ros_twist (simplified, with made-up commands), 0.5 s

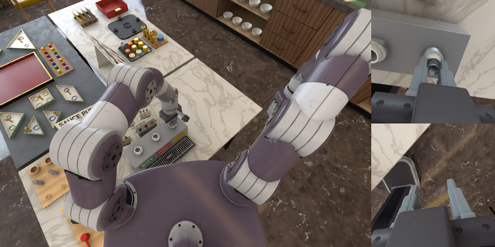R 331 -457 1069, -1 0 -100, 1 -100 0, 48. L 415 -3 943, 0 1 -100, 54 -84 -1, 22. Base. Camera 6 -12 1696, 46 -7 -89, -15 -99 0

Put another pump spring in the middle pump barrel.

right_twist: {linear: {x: 0.000, y: 0.000, z: 0.000}, angular: {x: 0.00, y: 0.00, z: 0.00}}
right_gripper: {position: 0.048}
left_twist: {linear: {x: 0.001, y: 0.001, z: 0.002}, angular: {x: 0.00, y: 0.00, z: 0.00}}
left_gripper: {position: 0.040}
cmd_vel: {linear: {x: 0.000, y: 0.000}, angular: {z: 0.000}}
